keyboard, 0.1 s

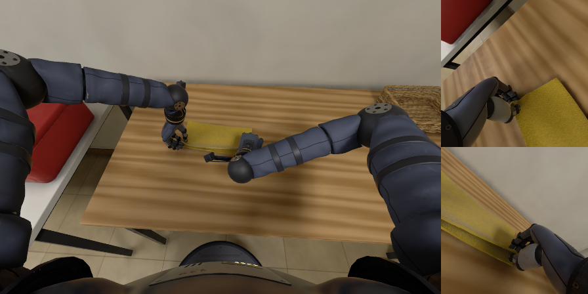R 100 559 382, 19 92 33, 22 -37 90, 3, tips 15 39 123, 21 58 125, 4 58 125, -12 57 121, -28 58 109. L -143 555 421, 41 91 -1, 91 -41 -3, 2, tips 16 -42 123, 21 -60 126, 4 -58 125, -13 -59 122, -27 -60 109. Base. Head 0 55. Camera 583, 0 82 57, 100 0 0

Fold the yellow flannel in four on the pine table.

R> f1 s1 z15 L> a1 r1 w1 j1 z18 index 0 2 -1
